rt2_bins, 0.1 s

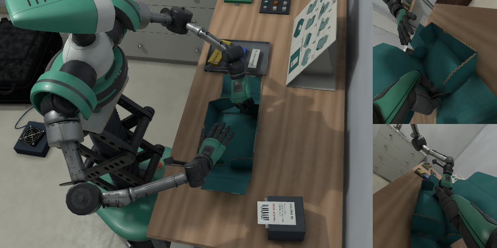R 474 -109 77, 5 38 -92, 9 92 38, 30, tips 56 104 74, 27 144 96, 4 153 102, -17 145 98, -40 124 84. L 537 135 48, 32 13 -94, -13 99 9, 0, tips 14 -36 124, 23 -48 125, 6 -50 124, -10 -43 56, -22 -42 51. Base. Camera 744 -859 1290, -26 56 -79, 95 29 -11

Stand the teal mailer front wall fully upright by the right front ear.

0 130 124 117 134 127 127 177 128 128 128 128 128 128 128 128 128 128 128 128 128 128 128 128 128 128 128 128 128 255 128 128 128 128 128 128 128 128 128 128 128 128 128 128 128 128 128 128
